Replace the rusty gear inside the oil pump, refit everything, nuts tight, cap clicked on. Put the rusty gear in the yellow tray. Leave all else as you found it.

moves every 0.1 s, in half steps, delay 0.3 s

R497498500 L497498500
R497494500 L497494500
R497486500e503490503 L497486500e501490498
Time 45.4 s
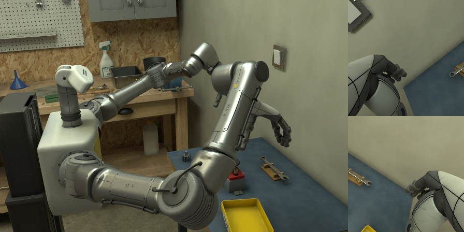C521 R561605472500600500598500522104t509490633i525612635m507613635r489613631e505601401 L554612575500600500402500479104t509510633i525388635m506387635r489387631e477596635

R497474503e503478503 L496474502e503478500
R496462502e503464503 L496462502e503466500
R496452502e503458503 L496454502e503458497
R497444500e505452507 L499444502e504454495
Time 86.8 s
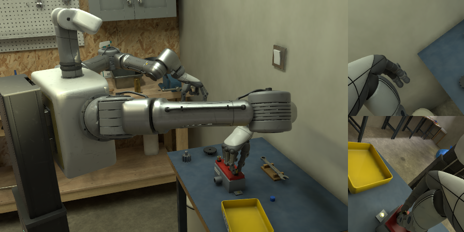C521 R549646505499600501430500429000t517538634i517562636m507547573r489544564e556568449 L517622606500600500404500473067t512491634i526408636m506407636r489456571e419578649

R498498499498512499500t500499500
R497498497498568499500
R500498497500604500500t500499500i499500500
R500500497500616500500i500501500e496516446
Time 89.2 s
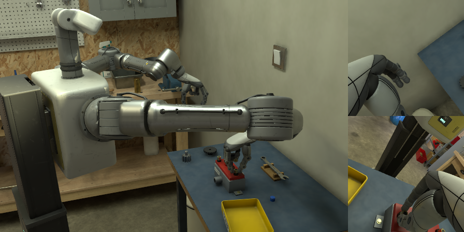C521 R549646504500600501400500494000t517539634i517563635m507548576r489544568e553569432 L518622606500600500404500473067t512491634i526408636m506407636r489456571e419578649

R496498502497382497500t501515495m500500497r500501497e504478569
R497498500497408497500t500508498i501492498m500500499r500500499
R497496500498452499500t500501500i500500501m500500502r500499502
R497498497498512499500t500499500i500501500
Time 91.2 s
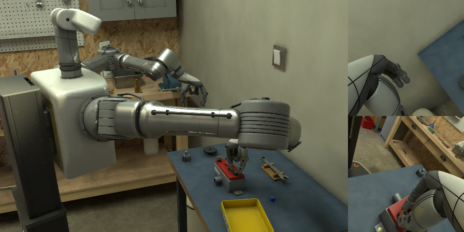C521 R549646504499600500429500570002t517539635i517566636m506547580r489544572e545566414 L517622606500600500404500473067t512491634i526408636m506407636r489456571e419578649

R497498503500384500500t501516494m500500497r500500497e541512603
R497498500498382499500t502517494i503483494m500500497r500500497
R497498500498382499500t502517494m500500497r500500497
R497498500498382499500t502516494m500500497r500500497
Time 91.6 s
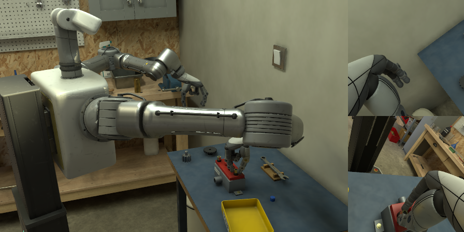C521 R549646504500600501406499535000t517540634i517564635m507547577r489544569e550569423 L517621605500600500404500473067t512491634i526408636m506407636r489456571e419578649

R497498500498382499500t502516494m500500497r500501497
R497498500497380497500t502516494m500500497r500501497e509482579
R496498499497382497500t502517494m500500497r500501497
R498498499497406497500t501509498i501492498m500500499r500500499
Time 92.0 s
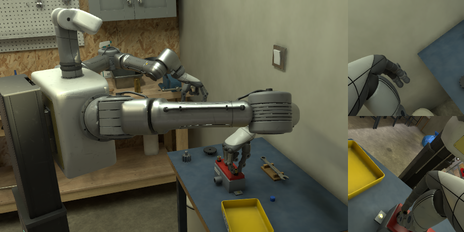C521 R549646505499600502411500454000t517539634i517563635m507548574r489544565e555569441 L517622606500600500404500473067t512491634i526408636m506407636r489456571e419578649

R498498499498452499500t500501500i500501500m500500502r500499502
R497498497498510499500t500499500
R497498497500568500500i500501500
R498498499500604500500i500501500e499518465
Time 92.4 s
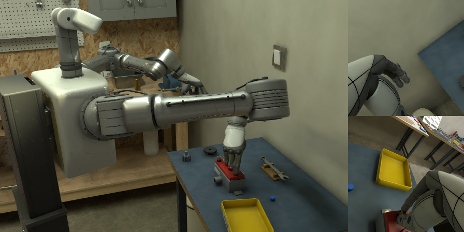C521 R549646505499600501469500405000t517539634i517563635m507548571r489545562e556565453 L517622606500600500404500473067t512491634i526408636m506407636r489456571e419578649

R500500497500616500500t500500499i500501500
R500500497500616500500t499497499i499504499
R498498496502616501500t499496499i499504499
R497498497502618501500
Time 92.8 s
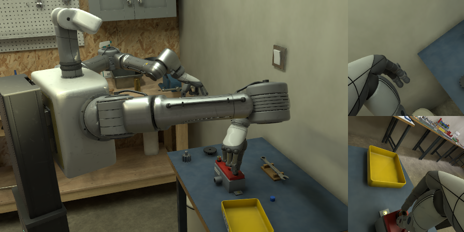C521 R549646505500600500430500429004t516536635i517565636m507548573r489544564e556568446 L517622606500600500404500473067t512491634i526408636m506407636r489456571e418578649

R498498499502618501500i500501501m500500502r500500503
R498498499501618498500t501503501i500499501m500499507r500500507e467488409
R498496499501618498500i500497501
R498496499503592500500i500495500r500500504
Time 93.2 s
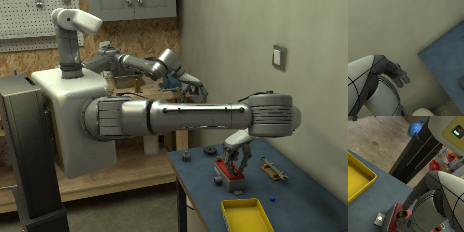C521 R549646505500600499400500504010t516533633i517569635m507548573r489544564e552570429 L517622606500600500404500473067t512491634i526408636m506407636r489456571e418578649

R498496499504548501500t501504500i501494500
Rt501505500i501494500
Ri500499499
Rt500501500i500496499
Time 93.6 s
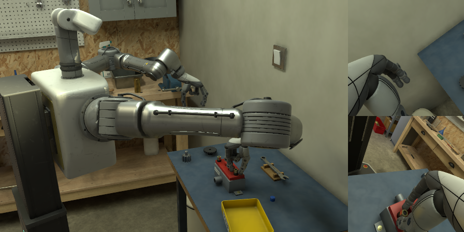C521 R549646504500600499424501565005t516535634i517567636m507547580r489544571e546566416 L517621605500600500404500473067t512491634i526408636m506407636r489456571e418578649

R496498499500474500500t500507498i501490497m500500499r500500498
R496498499500430500500t501513495i502483495m500500496r500500497
R497500500500398500500t501516494i503480493r500500497
R499500502498386499500t501516494m500500497r500500497e541512606
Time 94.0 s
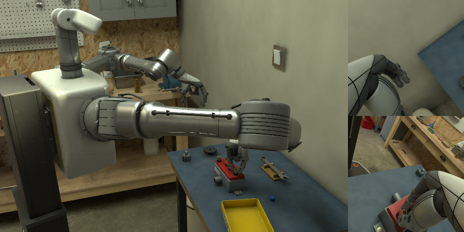C521 R549646505499600500429500570002t516538635i517565636m507547580r489544572e545566414 L517622606500600500404500473067t512491634i526408636m506407636r489456571e419578649

R497498500498382499500t501517494i503481493m500500497r500500497
R498498499498382499500t501517494m500500497r500500497
R498498499498382499500t501517494m500500497r500501497
R498498499498384499500t501517494m500500497r500501497
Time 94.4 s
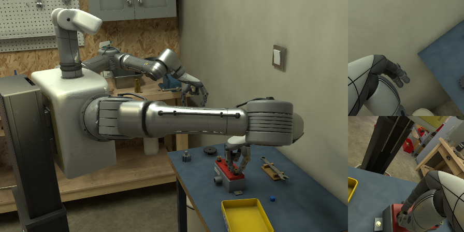C521 R549646505499600501400499504000t517539634i517563636m507547576r489544567e553569433 L518622606500600500404500473067t512491634i526408636m506407636r489456571e419578649

R498498499498384499500t501517494m500500497r500501497e509482573
R497498500500382497500t501517494m500500497r500501497
R497498500498408496500t501509497i502491497m500500499r500500499
R498498499497452497500t500501500i500501500m500500502r500499502
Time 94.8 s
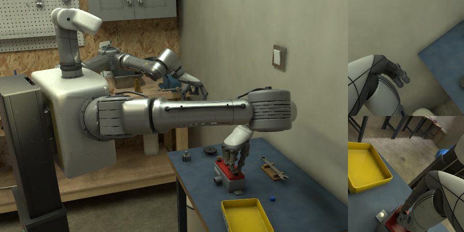C521 R549646505499600501430500429000t517539634i517562636m507547572r489545563e556568448 L517622606500600500404500473067t512491634i526408636m506407636r489456571e419578649

R498500499498512499500t500499500
R498500499500568500500
R497500497500604500500i500501500e498520462
R500498497500616500500t500499500
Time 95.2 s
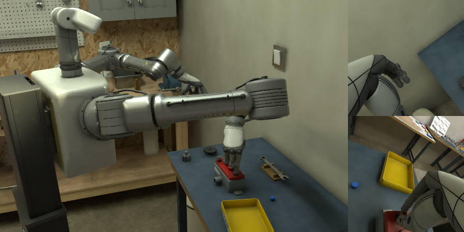C521 R549646505499600500474500403002t516537635i517563636m507547572r489544563e557566453 L517622606500600500404500473067t512491634i526408636m506407636r489456571e419577649

R500498497500618500500t499496499i499505499
R500498497500618500500t499494499i499506499m500500502r500500504
R497498497503618500500t499496500r500499505
R497498497503618500500i500502500m500500502r500499505e472494406
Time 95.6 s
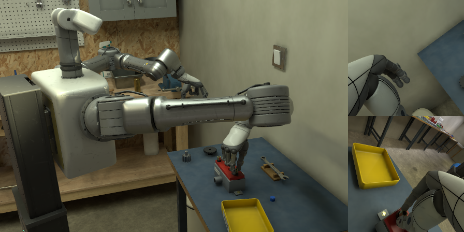C521 R549646505500600500423500436004t516536635i517565636m507548573r489544564e556568446 L517622606500600500404500473067t512491634i526408636m506407636r489456571e418578649

R497498497503618500500t500504500i500496500m499500506r500500504
R498498499502618501500t501505500
R498498499502592501500t501505500i500495500m500500504
R497496500503548500500t501504500i501495500
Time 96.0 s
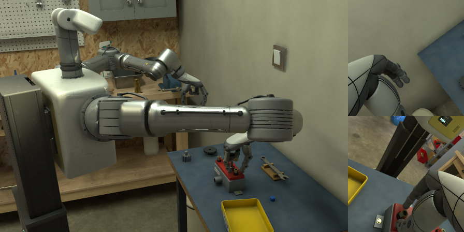C521 R549646505500600499403500525012t515531634i516571635m507547575r489543569e550568424 L517621606500600500404500473067t512491634i526408636m506407636r489456571e418578649

R497498500t501503500i501495500
Rt501503500i500500499
R497498500500474500500t500501500i499501499
R497498500500430500500t500505498i501492498m500500499r500500499
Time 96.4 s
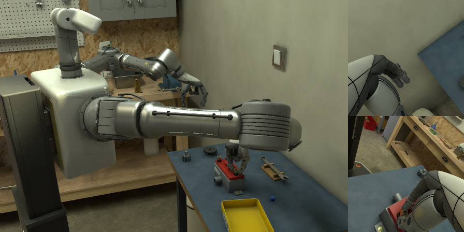C521 R549646504500600500428500570003t516537634i517565636m507547580r489544571e545566414 L517621605500600500404500473067t512491634i526408636m506407636r489456571e419578649

R499498502500396500500t501510496i503485496m500500496r500500497e541516590
R499498502500384500500t501516494i503481494
R499498502498382499500t501515495m500500497r500500497
R499498502498382499500t501515495m500500497r500500497
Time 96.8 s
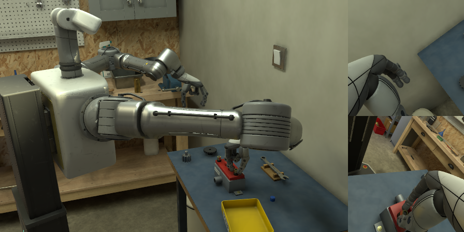C521 R549646504500600500415500553002t517538634i517565635m507547580r489544571e548568418 L517621605500600500404500473067t512491634i526408636m506407636r489456571e419578649

R497498503498382499500t501515495m500500497r500500497
R496496505498382499500t501515495m500500497r500501497e514486588
R495496503498382499500t501515495m500500497r500501497
R495496503498382499500t501515495i502486495m500500497r500501497
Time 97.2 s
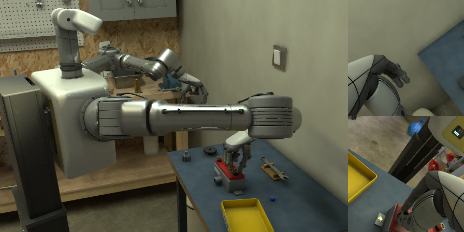C521 R549646504499600501407500463000t517539633i517561635m507547575r489544566e555570441 L518622605500600500404500473067t512491634i526408636m506407636r489456571e419578649

R493498502498408499500t501508498i501493498m500500499r500500499
R493498502498452499500t500501500i500501500m500500502r500499502
R492498501498510499500t500500499
R493498499498568499500t500500499
